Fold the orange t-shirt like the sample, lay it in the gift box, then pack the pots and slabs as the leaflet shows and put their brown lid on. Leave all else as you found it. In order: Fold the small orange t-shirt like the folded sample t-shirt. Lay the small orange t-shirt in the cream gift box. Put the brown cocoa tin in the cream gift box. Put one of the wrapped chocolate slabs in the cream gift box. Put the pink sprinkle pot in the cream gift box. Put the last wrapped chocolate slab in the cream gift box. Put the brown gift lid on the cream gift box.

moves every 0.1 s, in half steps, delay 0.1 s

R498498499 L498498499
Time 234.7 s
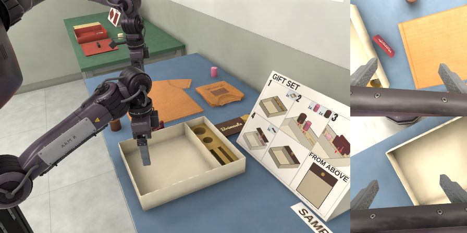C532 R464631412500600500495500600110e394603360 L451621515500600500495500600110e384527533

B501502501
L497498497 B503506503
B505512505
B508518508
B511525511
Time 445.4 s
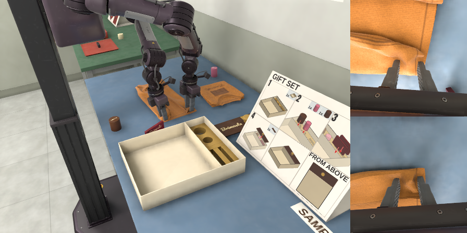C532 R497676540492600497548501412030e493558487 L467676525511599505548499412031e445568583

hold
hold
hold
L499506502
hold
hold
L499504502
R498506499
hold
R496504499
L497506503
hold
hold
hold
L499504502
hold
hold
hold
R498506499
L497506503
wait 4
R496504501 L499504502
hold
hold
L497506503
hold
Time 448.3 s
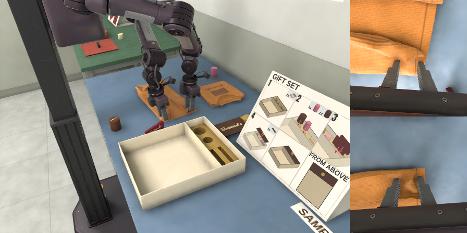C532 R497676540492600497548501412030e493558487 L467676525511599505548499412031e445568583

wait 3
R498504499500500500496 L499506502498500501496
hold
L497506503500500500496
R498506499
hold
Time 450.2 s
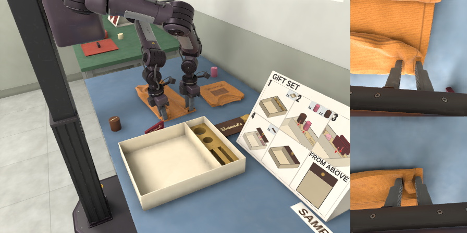C532 R497676540492600497548501412022e493558487 L467676525511599505547499412019e445568583

L499506504
hold
hold
hold
R498506501498500501496 L497506503500498500495
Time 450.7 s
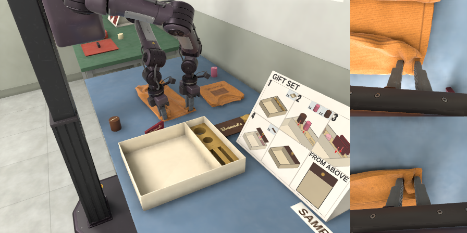C532 R497676540492600497547501412019e493558487 L467676525511599505547499412019e445568583

hold
hold
R498504499
R498504499501500502496 L499506504500500500496
hold
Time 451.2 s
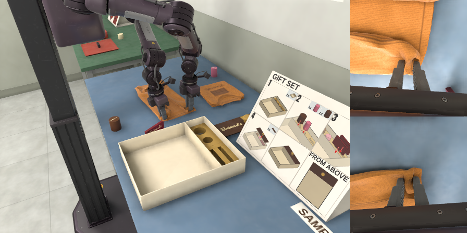C532 R497676540492600496547500412012e493558487 L467676525512599505548499412012e445569583

R496504499500500500496 L497506505500500500497
hold
R496506499500500500497 L497506505500500500497
hold
R498504499
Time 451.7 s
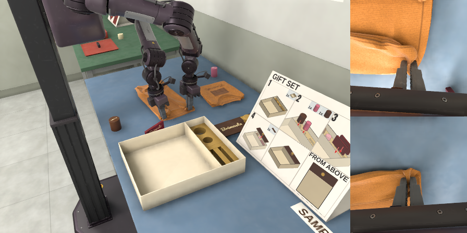C532 R497676540492600497547501412004e493558487 L467676525512599505548499412006e445568584

hold
R498506499
R498506499500500500490 L499504504501500502490
hold
R498504499 L499506502
hold
R498506499
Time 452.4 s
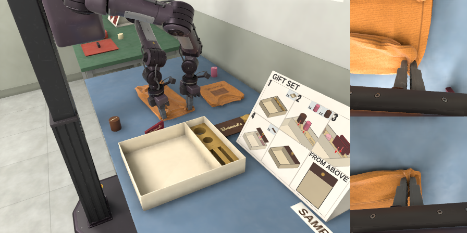C532 R497676540492600497547501412003e493558487 L467676525511599505548499412005e445568583

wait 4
R496498499 L497498505
R496490501 L497488505499500498500e497504518
R497478503498500499500 L496478507e495506526
R495464505 L493466506498500499500e499498527
R492458508498500499500 L492458508e506486529
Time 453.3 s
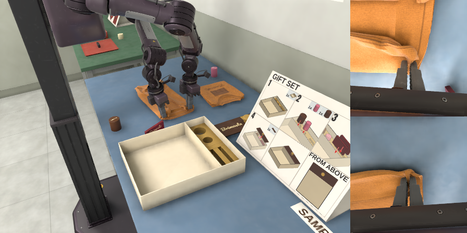C532 R496673540492600496547500412003e494556486 L467673526512599505548498412004e445569588

R491456511 L491456511498500499500e508480529
R491454513496500499500 L491456513496500499500
R490456515496500499500 L492456517496500499500
R489458520496500499500 L488458518498500499500e509472533
R487458520495498497500 L487458520498500499500e507470533
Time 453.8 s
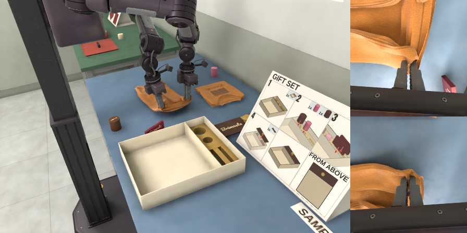C532 R495662543493600494547498412003e495551487 L465662529512599501548495412004e446565595

R486460523495498497500 L486460523495500497500e501476541
R484464523495500497500 L486464523493500498500
R484468525493500498500 L484468525495500497500
R486472525493500498500 L486472523495500497500
R488480518 L488482518496500499500
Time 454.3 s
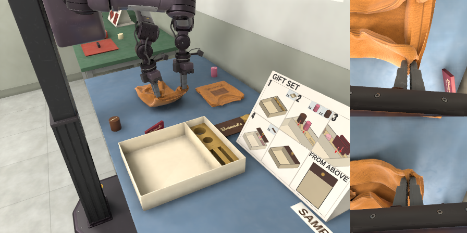C532 R492652549495599489548493412003e495547493 L462652535515599497548491413004e447558606

R491488511498500499500 L491488513
R495494505
L498498501499500498500
hold
hold
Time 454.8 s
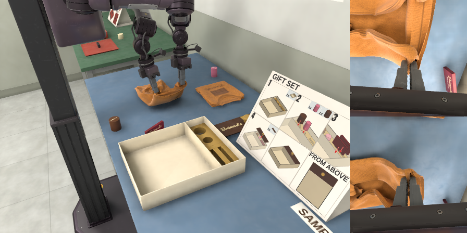C532 R490649552496599487548490413003e495546497 L461649538515599495547488413004e445557611

hold
hold
L498500499
R498500499
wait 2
R496498499
hold
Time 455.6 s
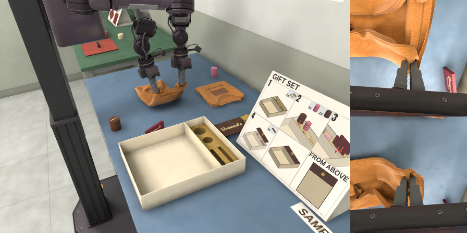C532 R490649552496599487548490413003e495546497 L461649538516599495547488413004e445557611

B500503500
B499512500
B498525500
B497537500
L493498510 B496547500
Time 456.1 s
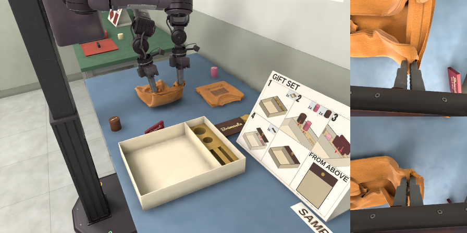C532 R488649557495599488548491412003e492546501 L458649543515599496547489413004e443557615

R494498508 B496553500
B496556500
B496556500
B496552500
B496545500
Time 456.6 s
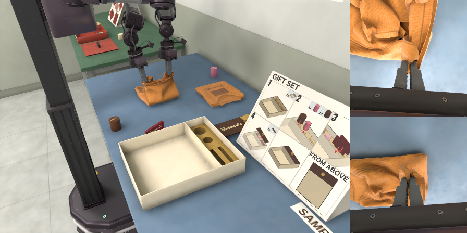C532 R473649585496599487548490413003e479546527 L444649571516599495547488413004e430557641

B497536500
B498525500
B499512500
hold
hold
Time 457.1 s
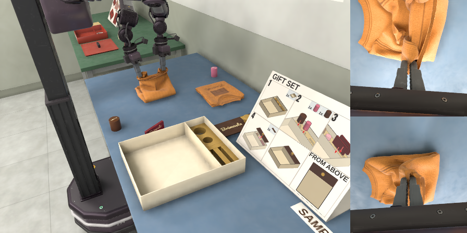C532 R466649599496599486548490413003e471546542 L437649584516599495547488413004e422557656

hold
hold
hold
hold
hold
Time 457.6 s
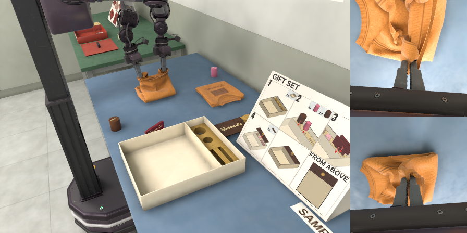C532 R467649597496599487548490413003e472546542 L438649583516599495547488413004e422557656

hold
hold
R496504501498500499500 L496504501498500499500
R493508506495500497500 L493508506495500497500
R491514513491500496500 L491516511491500496500
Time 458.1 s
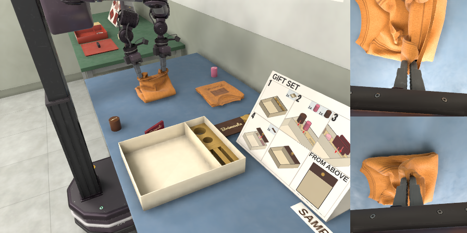C532 R467650598496599486548489413003e471546543 L437650583516599494548487413004e422557657

R490520517488500495500 L489522513486500496500
R488526518488500493500e475512559 L488526516486500494500
R490528517488500493500e471504566 L488526516488500493500
R490526517490500494500 L490528515488500495500
R490526517492500494500 L490530515491500496500
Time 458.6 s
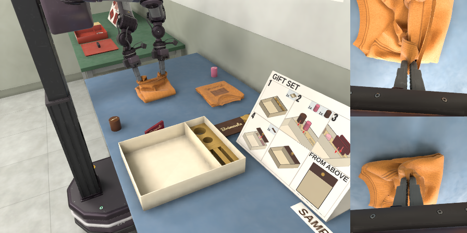C532 R465657602501597475547478414003e466549557 L435657587520597484547476415004e416560667

R490530515493500496500 L490530515491500496500
R489530513493500496500 L489528513491500496500
R491522511493498498500 L491522511
R493514506495498497500 L494514508496500499500
R496506501 L497506503498500499500
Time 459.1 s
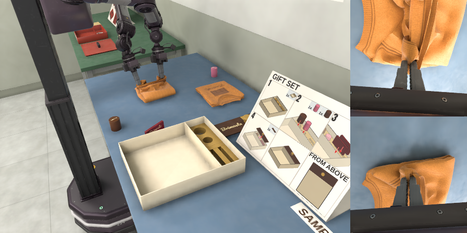C532 R463664607504595468546470417003e456555570 L433664592523595477546468417004e408562675

R498502499 L498502499
hold
hold
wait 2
R499498496
R499496496
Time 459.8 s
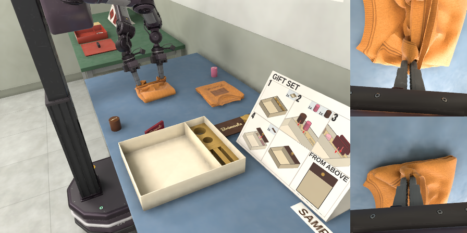C532 R462665607504595468546470417003e455556570 L433665592523594476546468417004e408563675

hold
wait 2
R499500496500500500522 L499500498500500500521
hold
L498498499
L498498499
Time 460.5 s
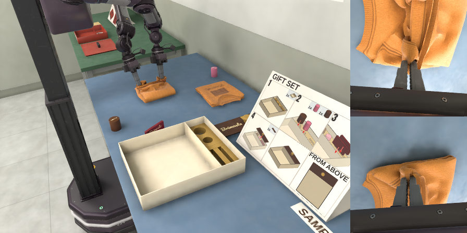C532 R462665607504595468546470417003e456556570 L433665592523594476546468417009e408563675

hold
hold
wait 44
R499498498500500500535 L499500498500500500535
hold
hold
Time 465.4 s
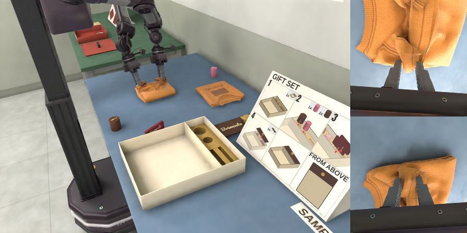C532 R463665607504595468546470417025e456556570 L433665592523594476546468417025e408563675

hold
hold
hold
hold
hold
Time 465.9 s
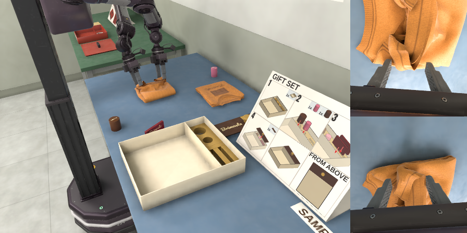C532 R463665607504595468546470417060e456556570 L433665592523594476546468417060e408563675

R497498497500500500535 L498498499500500500535
hold
hold
R499498498
hold
hold
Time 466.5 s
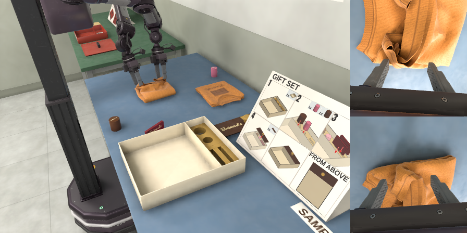C532 R463665607504595468546470417092e456556570 L432665592523594476546468417083e408562675

hold
hold
R497498497502500499511 L499500498502500499511
hold
R499498498 L499498496500500500500
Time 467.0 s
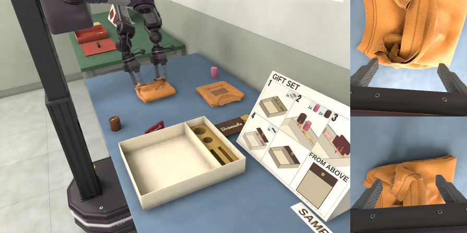C532 R462665607504595468546470417095e456556570 L433665592523594477546468417106e408563675

hold
hold
hold
R499498496
R500498494502500501500 L499500496502500501500
R500500494505500503500 L501500496505500503500
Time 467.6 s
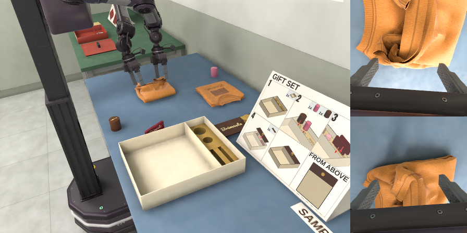C532 R462665607504595469546470416106e456556569 L433665592523595477546468417106e408563675

R502500493507500504500 L502500493507500502500
R502502491509502504500 L502502491509500504500
R502502491512502505500 L502504491512500505500
R500502492512500505500 L502504493512500505500
R500504494512500505500 L500502494512500505500
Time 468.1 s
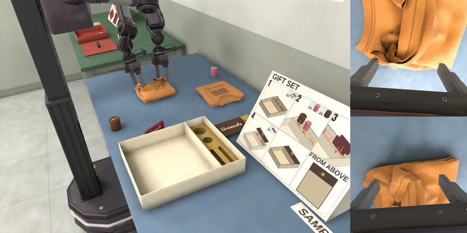C532 R463665605500597477547479414106e461555563 L433666590519597484547477415106e412564670

R499504496512500505500 L499502496514500504500
R499504496512500505500 L499504498514500504500
R499506498512500505500 L499508498512500505500
R498508501512500505500 L498510499512500505500
R496510501514500504500 L498510501512500505500
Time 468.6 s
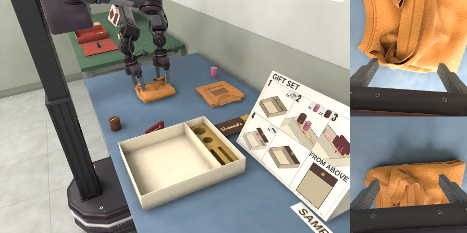C532 R464667605495599487547491412106e465555554 L434667590515599496548489413106e416566661

R496512499514500504500 L498512501512500505500
R496512501509500504500 L497510503509500504500
R495506505507500502500 L493506506507500502500
R493502512 L491502513504500501500
R488500522501500502500 L488502522
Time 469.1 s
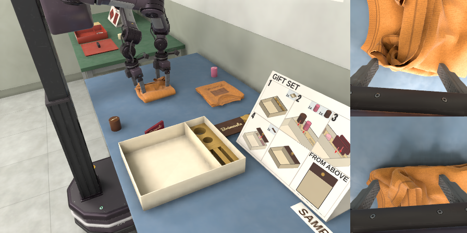C532 R463670606492600497548501412106e467556549 L433670591511599504548498412106e418568655

R482500532 L483500534
R480500539500500500500 L480500539
R478500541 L478500539e489486534
R480498539 L480500539
R481498536 L484498538
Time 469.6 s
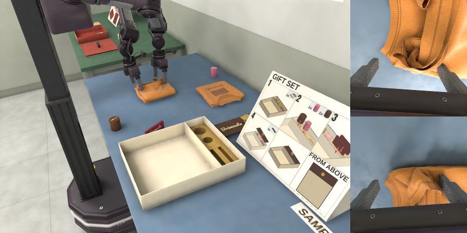C532 R459670615491600497548501412106e463558556 L429670600511599505548499412106e415566662

R483498536 L481500536
R481498536 L483500536
R481498536 L483498536
R484498532 L484498533
R486498525 L487500527
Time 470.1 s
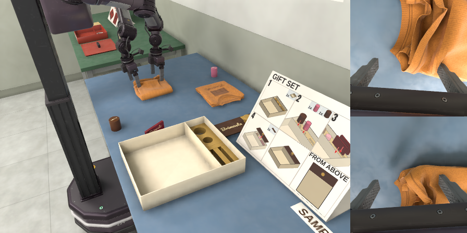C532 R454670627491600497548501412106e456560567 L424670612511599504548498412106e410562673

R490496517 L490496517
R494490510 L493490510
R495480505 L496480507
R497468503 L497470505
R499462502 L497464503
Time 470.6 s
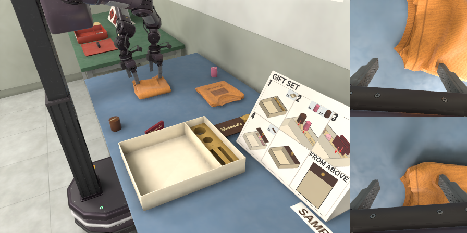C532 R452668630492600497548501412106e454559570 L423667615511599504548498412106e408560677

R496462501 L496462501
R498466499 L498466501e505478505
R498474499 L498474499
R499484496 L499484496
R499492496
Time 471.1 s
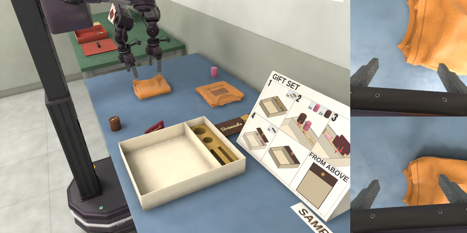C532 R452659631492600497548501412106e457554568 L422659616511599504548498412106e408555679

L499498498
hold
hold
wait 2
L500498494
hold
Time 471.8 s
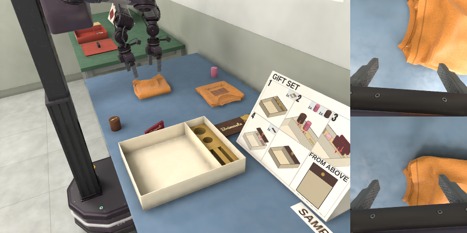C532 R452659631492600497548501412106e457554568 L422659616511599505548499412106e409555679

hold
hold
R501498489500502500500 L500500494500502500500
R503498481500504500493 L503500487502504499493
R506498469500506500500 L504498478502506499500
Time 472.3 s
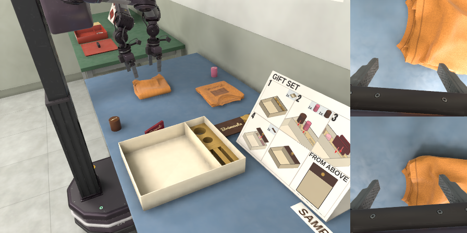C532 R453659630492600497547501412106e458554568 L423659615511599504547499412106e409555678

R510498460500506500487 L508498471502506499487
R512498453498508501500e522492467 L511500466502508499500
R511500451498510501494 L512500461501510498485
R513500449498510501500 L511500459503510497500
R515500448498510501493 L511500459504510499494
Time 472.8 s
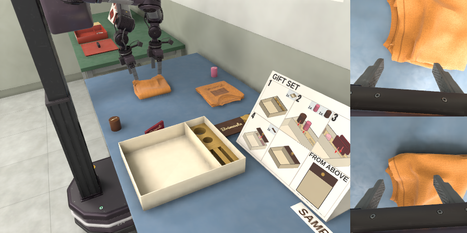C532 R456659617491600496539500408087e465553556 L426659606513599506539500408087e415558669

R515498450500510500500 L513500457502510499500
R515500450500510500494 L515500458502510499493
R518502451500508500500 L517500458504508499500
R518502453502504501494 L515502458504504499494
R516504454505500503500 L515506456504500501500
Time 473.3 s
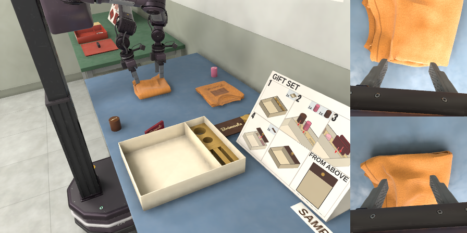C532 R461659604490599498532501405068e470552542 L430659594514599507532502405068e421560657

R516508454505500503494 L517508456505500503494
R516512454505500503500 L516510454505500503500
R517514456505500503500 L517512456506500500500
R514514461505500503500 L516514460506500500500
R511512466504500501500 L513512465504500501500
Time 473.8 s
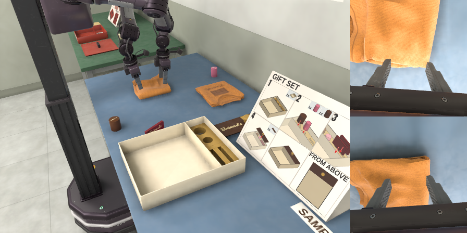C532 R465662593488599502532506405062e472552531 L435662583512599512532508406062e423563643

R508508475 L509508474502500501500
R506504484502500499500 L505506482
R502502493
hold
hold
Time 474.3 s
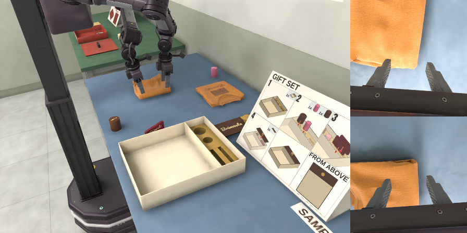C532 R468664588488599504532508406062e472553525 L437664578511598514532510406062e424565635

hold
hold
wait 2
R497498503 L497498503
hold
hold
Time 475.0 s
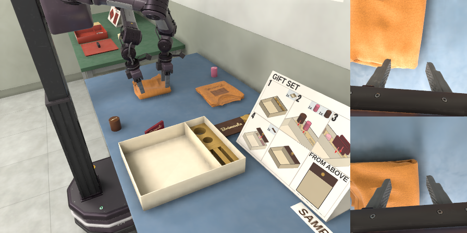C532 R467664588488599504532508406062e472553525 L437664578511598514532510406062e424565635

hold
R498504501 L498504501
R498510501 L498510501
R496514501 L497516503
R497518503501500502500 L497518503
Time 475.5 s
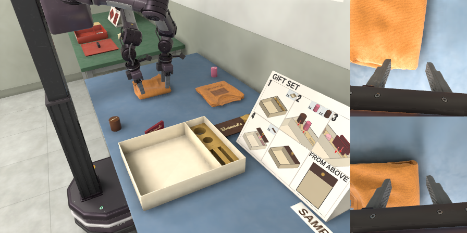C532 R467666588487599504532508406062e471554525 L437667578511598514532510406062e423566635

R499522502 L497520503
R498522501 L498522501
R496522501 L499522502
R496520501 L498520501
R498514501 L498516501
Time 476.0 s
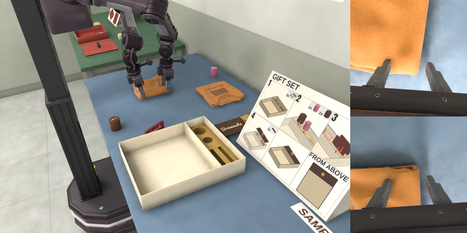C532 R468673589487599504532509406062e470557528 L437673578511598514532510406062e422569633

R498510501 L496512501
R498506501
Re501496512 L499500502
hold
hold
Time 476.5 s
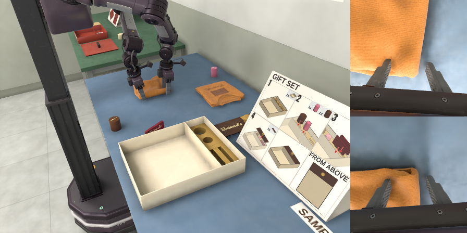C532 R468674589487599505532509406062e470558529 L437674578511598514532510406062e422569633

R496498501498500501500
hold
R498500501 L498500501
L498502501
R496500501
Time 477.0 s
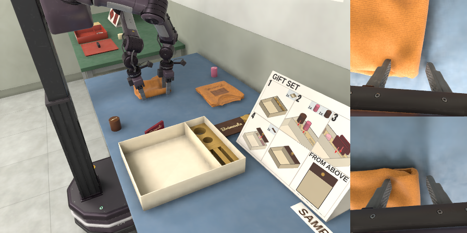C532 R468675589486599504532508406062e470557529 L437675579511598514532510406062e422569633

R496500501 L496500501
L496502501
R498500501 L499504502
R498502501 L499504502
hold
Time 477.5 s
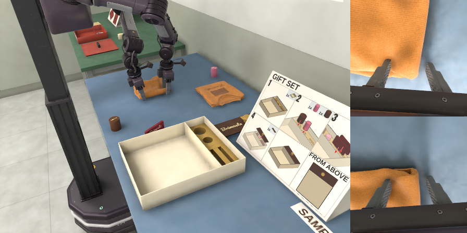C532 R468675589486599504532508406062e470558530 L437675579511598514532510406062e421570633

L498502501
R496500501499500498492 L498502501500500500492
hold
R498500501500500500500
hold
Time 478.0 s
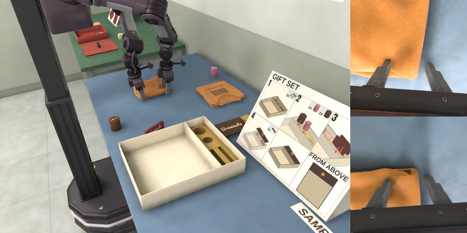C532 R467675589487599504532508406062e470558530 L437676579511598514532510406062e421570632

hold
hold
R498500499500500500492 L498500501500500500492
hold
R498500501499500498490 L498502499500500500490
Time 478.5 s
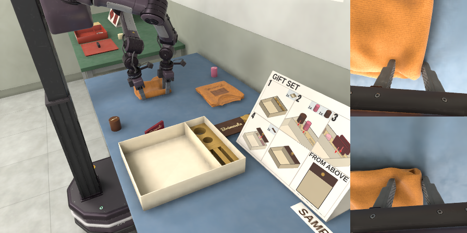C532 R467675589486599504532509406046e470558529 L437676579511598515532511406047e421570632

R498502501
hold
R498502501498500501500
R498502501498500501492 L498502501498500499492
hold
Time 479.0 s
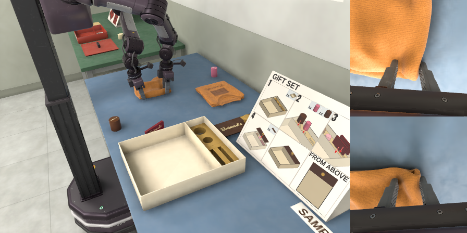C532 R467675589487599504532508406030e470558530 L437676579511598515532511406031e421570632

R498502499
hold
R498502499500500500492 L498504501500500500492
hold
L498502499
